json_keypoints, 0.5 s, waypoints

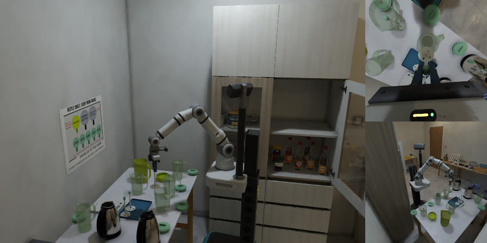R 497 372 335, 1 0 -100, -66 75 -1, 17. Base. Camera -351 2201 1255, 31 -91 -27, -95 -33 -1
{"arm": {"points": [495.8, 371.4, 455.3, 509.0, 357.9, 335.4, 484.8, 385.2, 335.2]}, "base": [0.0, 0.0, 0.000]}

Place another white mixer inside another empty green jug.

{"arm": {"points": [456.2, 354.5, 442.6, 463.0, 346.3, 322.6, 449.3, 361.2, 322.5]}}
